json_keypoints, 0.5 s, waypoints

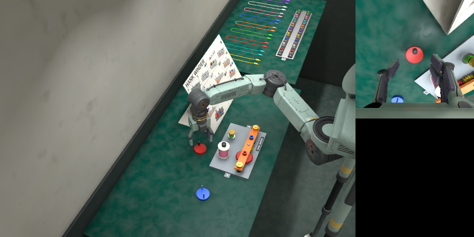R 732 29 76, -1 0 -100, -71 -70 0, 74. Base. Camera 300 1018 1361, 33 -60 -73, -91 -42 -6
{"arm": {"points": [733.2, 28.9, 196.4, 766.1, 62.0, 76.3, 698.9, -3.9, 76.6]}, "base": [0.0, 0.0, 0.000]}

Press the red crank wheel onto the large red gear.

{"arm": {"points": [732.0, 28.7, 184.8, 765.8, 62.0, 65.0, 698.7, -3.9, 64.7]}, "base": [0.2, -0.1, 0.000]}
